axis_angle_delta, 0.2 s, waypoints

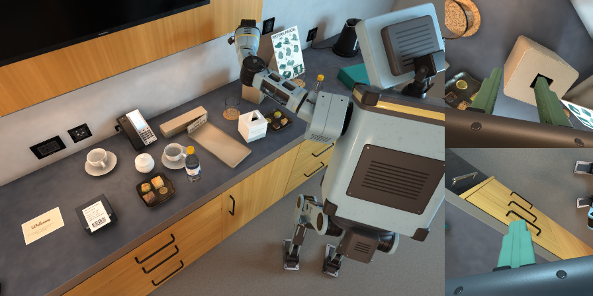R 567 -80 237, -1 0 -100, -97 -24 1, 0. L 489 662 257, 10 1 -100, 100 0 10, 42. Base. Camera -775 374 1082, 61 20 -76, 32 -95 0

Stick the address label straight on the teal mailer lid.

right position: -0.1 0.1 0.1; rotation: -0.49 -0.87 0.03 0.1
left position: -0.1 0.1 0.0; rotation: -0.65 -0.76 0.01 0.1
base: -1.8 2.4 5.0
